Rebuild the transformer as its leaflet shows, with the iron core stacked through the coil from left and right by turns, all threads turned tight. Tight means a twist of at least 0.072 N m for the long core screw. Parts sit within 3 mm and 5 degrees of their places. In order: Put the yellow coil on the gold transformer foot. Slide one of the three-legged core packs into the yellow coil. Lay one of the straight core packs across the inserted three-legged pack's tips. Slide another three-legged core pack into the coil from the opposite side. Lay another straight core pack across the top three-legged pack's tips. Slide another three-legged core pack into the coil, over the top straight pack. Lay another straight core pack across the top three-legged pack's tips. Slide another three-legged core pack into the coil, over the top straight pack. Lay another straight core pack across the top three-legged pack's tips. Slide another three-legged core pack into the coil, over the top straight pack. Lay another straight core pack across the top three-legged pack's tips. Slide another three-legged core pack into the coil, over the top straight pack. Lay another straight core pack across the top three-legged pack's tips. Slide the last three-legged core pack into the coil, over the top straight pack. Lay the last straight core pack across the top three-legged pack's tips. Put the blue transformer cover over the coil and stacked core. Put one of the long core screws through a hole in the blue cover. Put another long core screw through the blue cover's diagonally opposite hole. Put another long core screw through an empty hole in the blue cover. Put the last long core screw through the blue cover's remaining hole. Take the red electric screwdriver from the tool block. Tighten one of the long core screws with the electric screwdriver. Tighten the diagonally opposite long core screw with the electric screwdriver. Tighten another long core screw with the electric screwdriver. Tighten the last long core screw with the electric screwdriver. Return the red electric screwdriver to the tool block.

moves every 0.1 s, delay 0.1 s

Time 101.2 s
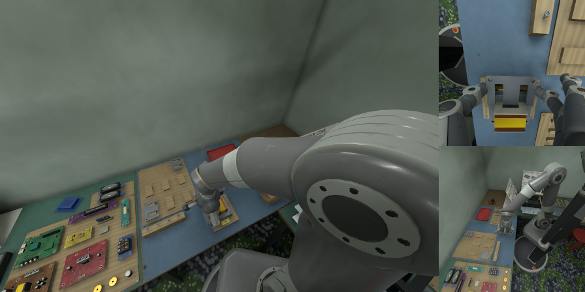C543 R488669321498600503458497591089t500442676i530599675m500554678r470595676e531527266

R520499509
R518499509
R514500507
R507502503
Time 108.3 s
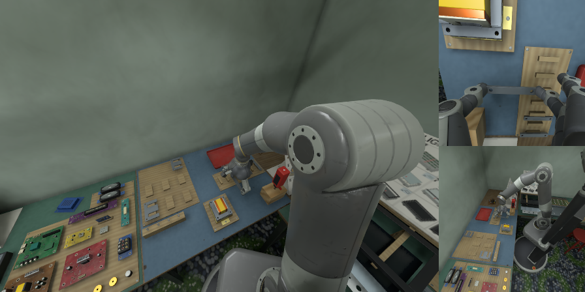C543 R519666352499600504457496590089t500442676i530595676m500555678r470608670e535530278

R484493467t500531496m500457491
R486495471m500456491
R487496472m500456490
R488500474
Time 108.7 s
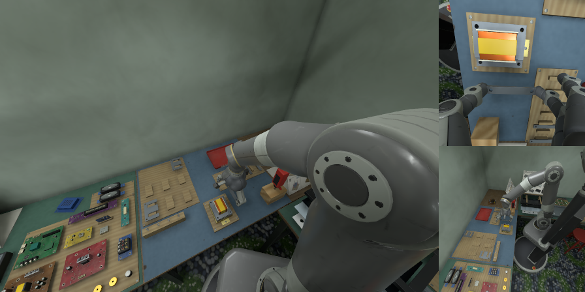C543 R513663338499600503457496590089t500442676i530595676m500554678r470608670e536527266

R489505478
R493509487
R498510496
R500507500
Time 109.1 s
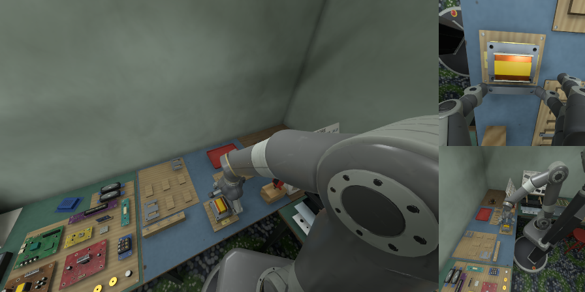C543 R510667331499600503457497590089t500442676i530595676m500554678r470608670e536527265

hold
hold
hold
R497501498
R493503496
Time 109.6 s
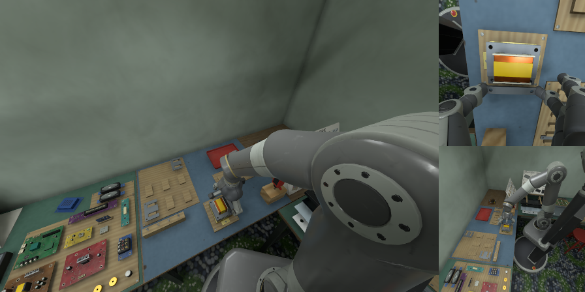C543 R509667331499600503457497590089t500442676i530595676m500554678r470608670e535527266

R493505496
R495505497
R497503498
R498501499
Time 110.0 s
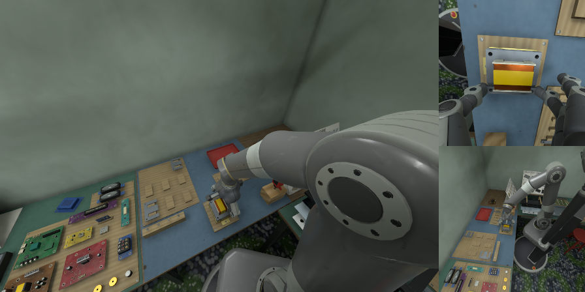C543 R507669330499600503457497590089t500442676i530595676m500554678r470608670e535527267

R499501500
R500502500
hold
hold
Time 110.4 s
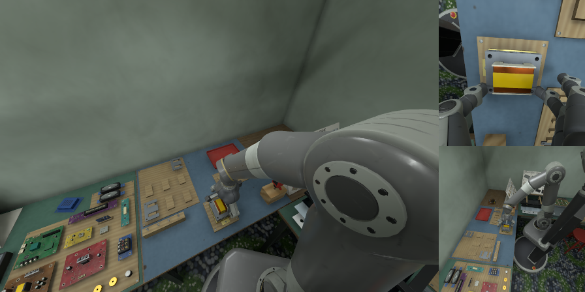C543 R506670330499600503457497590089t500442676i530595676m500554678r470608670e534527268

Rt500524498m500466495
Rt500508500m500488500
Rt500499500m500501500
Rt500498500m500502500
Rt500497500m500502500
Rt500496500m500503500
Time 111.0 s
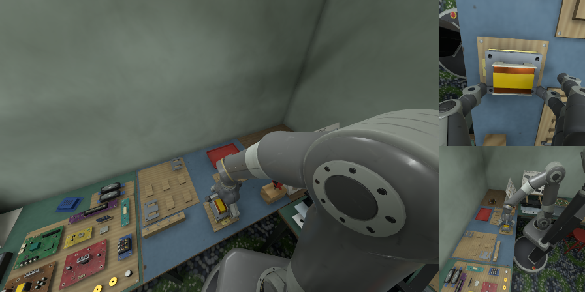C543 R506670330499600503457497590095t500440676i530595676m500558678r470608670e534527268

Rt500489500i500514493m500511500r500508494
Rt500491500i500517491m500510500r500512491
Rt500495500i500516490m500506500r500512490
Ri500516489r500509493
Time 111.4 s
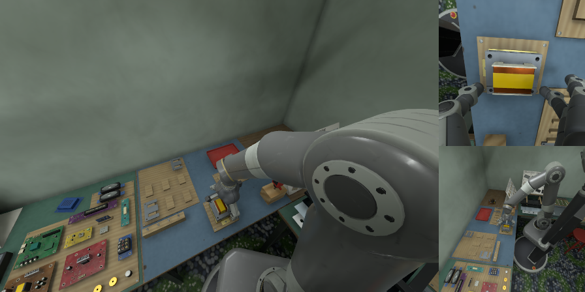C543 R506670330499600503457497590113t500431676i530610668m500567678r470619662e534527268

Ri500513491
Ri500509493
Rr500505496
Ri500502498r500505496
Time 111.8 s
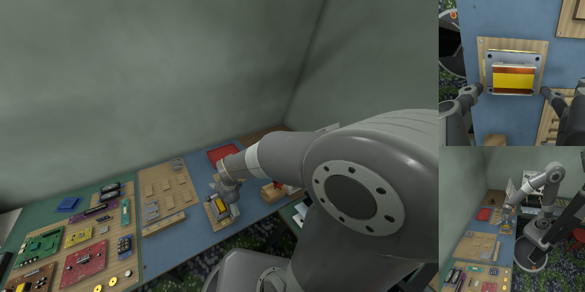C543 R506670330499600503457497590113t500431676i530623659m500567678r470622660e534527268

Ri500502498r500503497
R500499500t500504500m500497500
R500492500m500496500
R497482500m500496500
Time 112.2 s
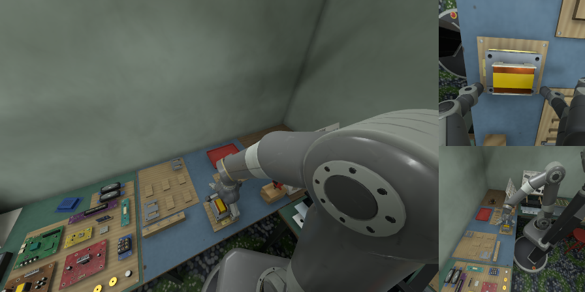C543 R506669330499600503457497590108t500433676i530622659m500565678r470622660e535527266

R487470499t500505500i500502498m500492500r500502498
R474464499t500501500i500503497m500499500r500503497
R458475499t500504500i500502498m500491500r500502498
R445491499t500499500i500504496m500502500r500505496
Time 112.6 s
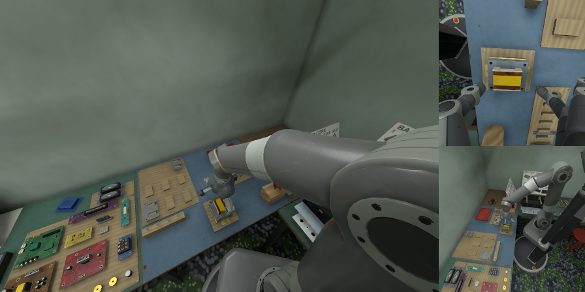C543 R495656330499600503457496590100t500436676i530621660m500560678r470621661e535526260

R439502499
R438506498r500504497
R439508497i500503497
R439508498
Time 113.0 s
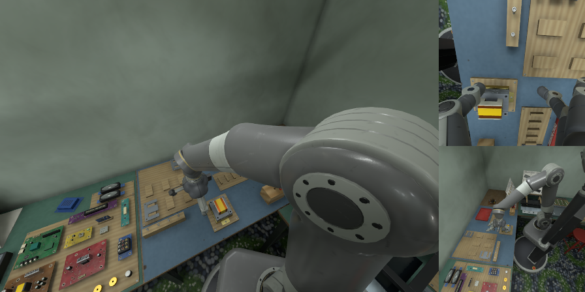C543 R468658329500600503457498590103t500435676i530621660m500562678r470625657e525529272

R439507498500500501500e467514522
R439507498i500503497e465516519
R440507498
R442508498
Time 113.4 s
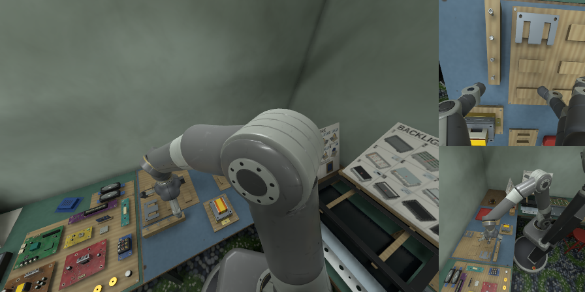C543 R441661328500600502457498590103t500436676i530620662m500562678r470624658e510537282

R447508498i500503497
R453508498
R460511499i500503497
R467516500i500506494
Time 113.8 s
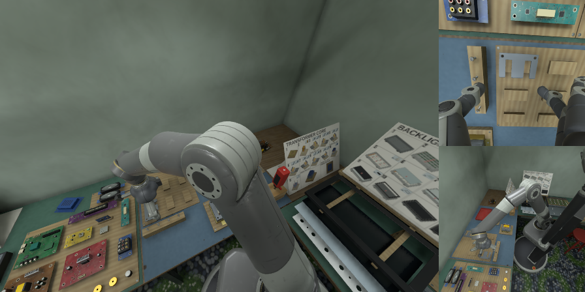C543 R421664327500600502457498590103t500435676i530618663m500562678r470624658e499544287

R479516500i500507494
R491512500500500501500
R498506500i500505496
Ri500503498
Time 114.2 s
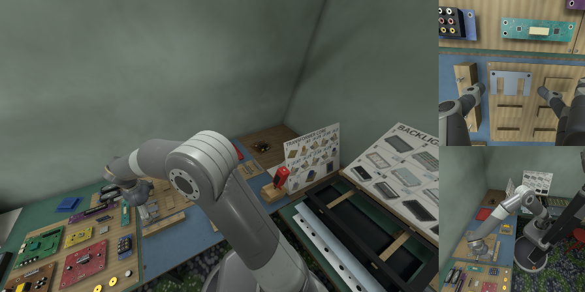C543 R413670327500600502457498590103t500435676i530624658m500562678r470624658e490551290

R501500500
hold
hold
hold
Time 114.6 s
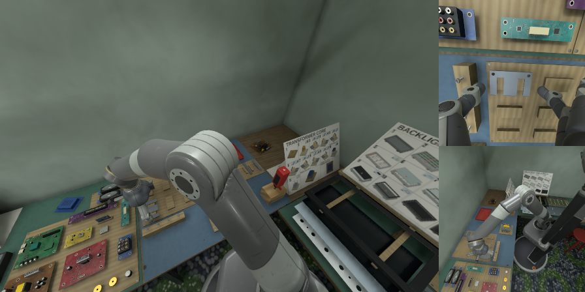C543 R413670328499600502457498590103t500435676i530624658m500562678r470624658e491550290

R501508500
R501516500500501501500
R501518500
R501515500
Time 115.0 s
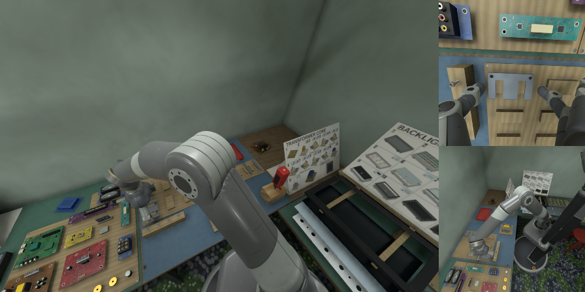C543 R414676328499600502458498591103t500435676i530624658m500562678r470624658e489552291

R500508499
hold
R500500500
hold
Rt500504500m500497500
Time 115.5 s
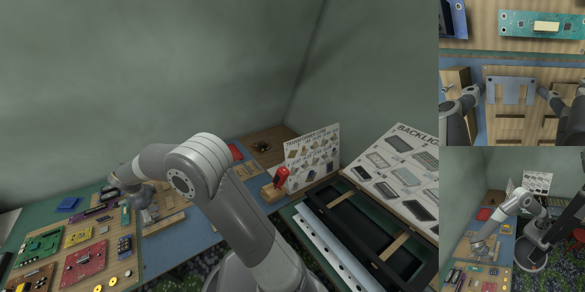C543 R413678327498600502458497591103t500435676i530624658m500562678r470624658e489553292

Rt500511500m500490500
R500499501t500507500i500499500r500499500
Rt500516499i500497503m500477498r500497503
Rt500525498i500494505m500462494r500494505
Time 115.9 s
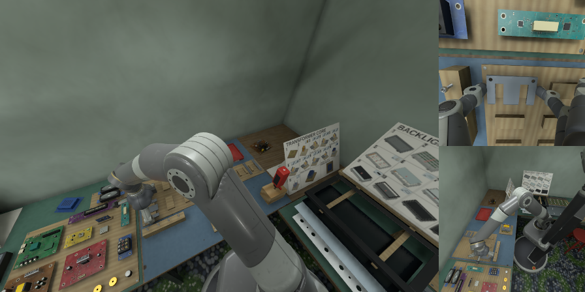C543 R413678328498600502458497591091t500441676i530620661m500555678r470620661e489553292

Rt500528497i500493505m500459492r500493505
Rt500531496i500492506m500457491r500492506
Ri500492506r500492506
Rt500529496i500492505m500459491r500492505
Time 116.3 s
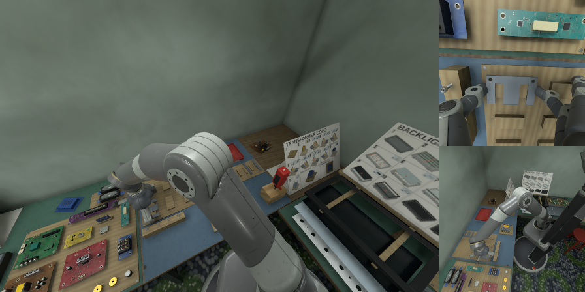C543 R413678328498600502458497591089t500442676i530612667m500555678r470612667e489553292

R501496500t500528496i500494504m500460492r500494504
R501491499500501500500t500527497i500496502m500461493r500496502
R505478499500504500500t500526497i500495503m500463493r500495503
R511467500500510500500t500525498
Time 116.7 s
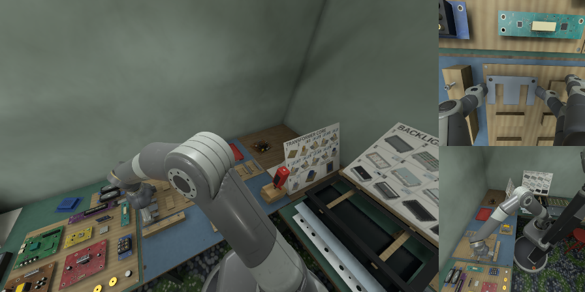C543 R414674327499600502461498592089t500442676i530605672m500555678r470605672e491551290

R527464502500524500500i500496502m500464494r500496502
R543470503500537500500t500524498
R551481503500544500500i500498501r500498501
R554490503499547500500i500497501r500497501
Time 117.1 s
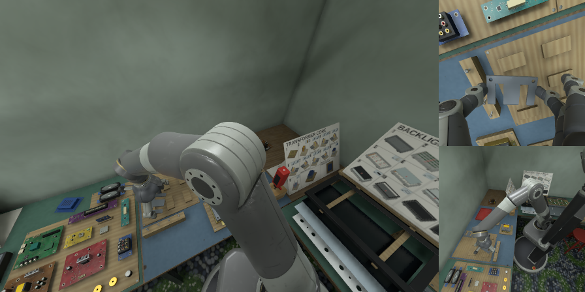C543 R431661329499600503511497599089t500442676i530600674m500555678r470600674e502539281

R554495503499548499500
R555495504499548499500
R554495504500548499500i500497501m500465494r500497501
R555495504500548499500
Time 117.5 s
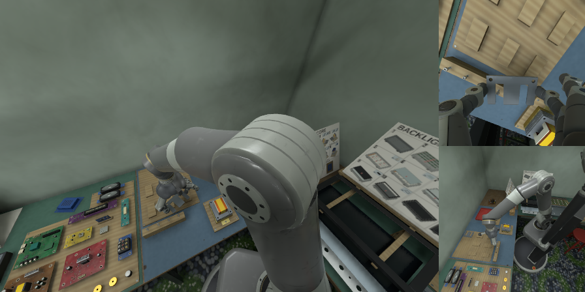C543 R455659330501600502576498565089t500442676i530597675m500555678r470597675e514532273

R554495503499548500500t500525497m500463493
R555495504499548500500t500529496m500457491
R555495504500547499500t500530496m500456491
R554495504500547498500m500456490
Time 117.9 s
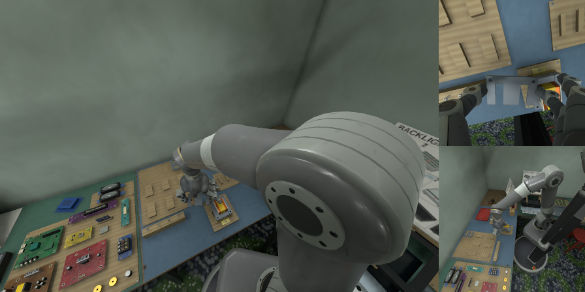C543 R480657331501600501600499496089t500442676i530595676m500555678r470595676e525528266

R554495504499547499500
R554496504499547499500
R553500503500546499500
R549506503500542499500
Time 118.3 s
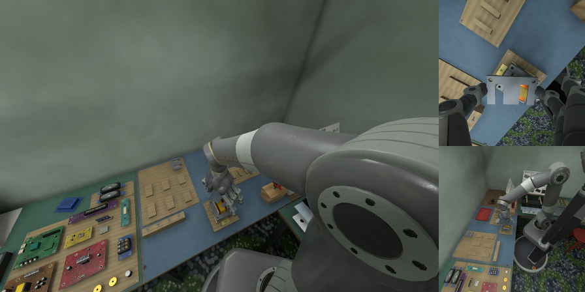C543 R503656333501600499571499430089t500442676i530595676m500555678r470595676e534526261

R537517503499532499500
R523526502500520499500
R510524501500509499500
R503515500500503499500
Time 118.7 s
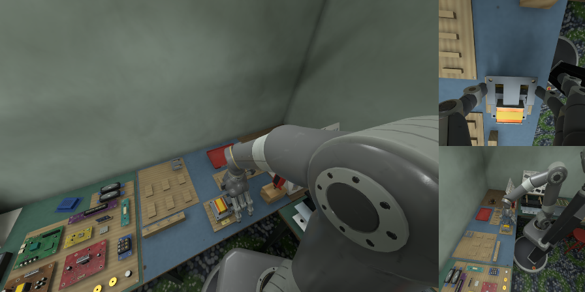C543 R515665333501600498543498410089t500442676i530595676m500555678r470595676e533527266

R501507500
hold
hold
hold
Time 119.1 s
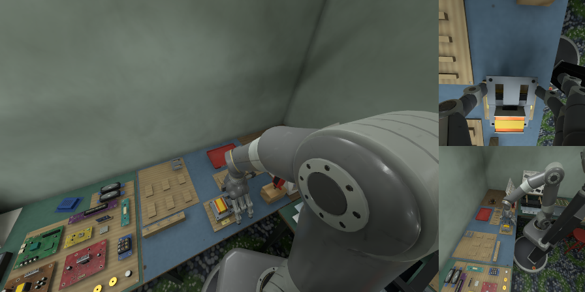C543 R515667333501600498542498409089t500442676i530595676m500555678r470595676e532527267

R495501499500499499500
R490502497
R487501495
R485500493
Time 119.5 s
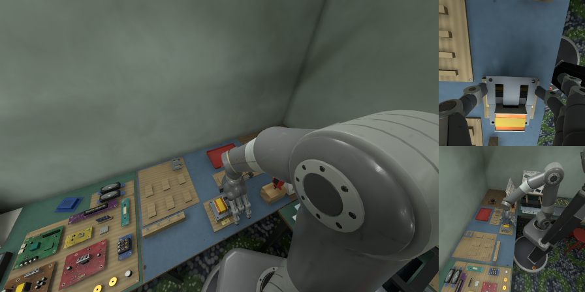C543 R512668332502600498543497410089t500442676i530595676m500555678r470595676e530528268

R482499491
R480499490
R482499491
R486500493
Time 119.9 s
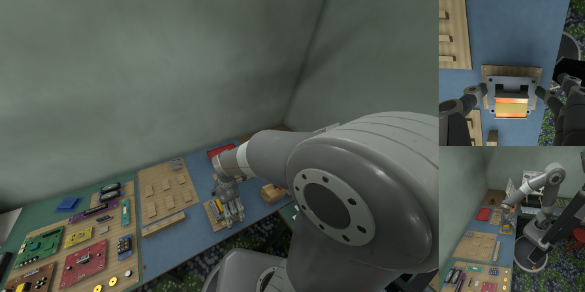C543 R503668328503600498543497410089t500442676i530595676m500555678r470595676e529528266

R492502496
R498503499499500500500
hold
hold
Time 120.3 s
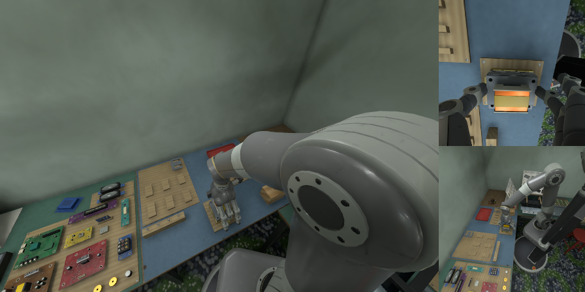C543 R501668327503600497543496410089t500442676i530595676m500555678r470595676e528528267

hold
R501501500t500516499m500477498
Rt500501500m500500501
Rt500499500m500501500
Rt500497500m500502500
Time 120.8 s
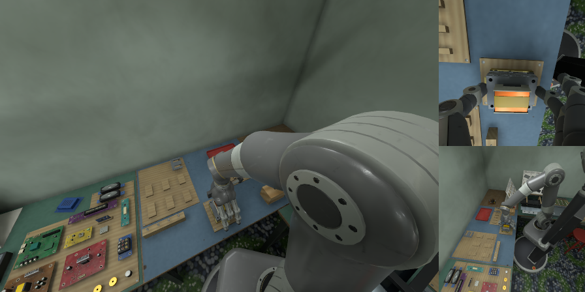C543 R501669327503600497543496410092t500441676i530595676m500556679r470595676e528528267

Rt500497501m500503500
Rt500493501i500508496m500508500r500508496
Rt500489500i500517491m500509499r500517491
Rt500492500i500517490m500507500r500517490
